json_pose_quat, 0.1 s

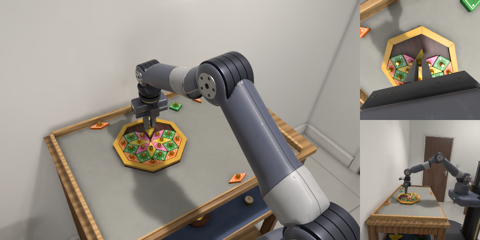R 687 47 64, 7 0 -100, -8 -100 0, 12. Base. Camera -41 414 831, 61 -41 -67, -53 -85 4
{"arm": {"position": [0.687, 0.047, 0.064], "rotation": [0.001, 0.999, -0.039, 0.034], "gripper": 0.012}, "base": [0.000, 0.000, 0.000]}

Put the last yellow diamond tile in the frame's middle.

{"arm": {"position": [0.691, 0.045, 0.057], "rotation": [0.004, 0.999, -0.011, 0.034], "gripper": 0.002}}
